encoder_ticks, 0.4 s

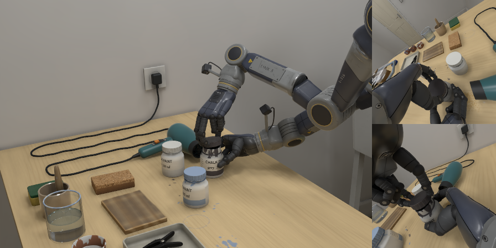R joints -86 47 120 68 73 -29 -60, 531 67 44, 52 77 -37, 83 -56 0, 56, tips 15 10 124, 25 81 125, 10 81 125, -10 43 56, -22 42 51. L joints -41 39 17 65 -49 -101 84, 532 69 112, 1 0 -100, -39 -92 0, 46, tips 17 -16 124, 25 -77 125, 4 -76 125, -10 -43 56, -22 -42 51. Torso joints 615. Camera 127 1322 647, 33 -88 -35, -94 -34 -5
1075,2581,3416,2823,2882,1716,1363,56,15,10,124,25,81,125,10,81,125,-10,43,56,-22,42,51,1581,2495,2239,2792,1492,894,3003,46,17,-16,124,25,-77,125,4,-76,125,-10,-43,56,-22,-42,51,615

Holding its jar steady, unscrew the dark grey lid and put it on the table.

1074,2581,3417,2823,2884,1716,1361,41,24,73,97,21,48,117,6,47,111,-10,43,56,-21,41,51,1578,2466,2236,2850,1499,887,2960,31,23,-75,93,20,-44,114,6,-46,112,-10,-43,56,-22,-42,51,615
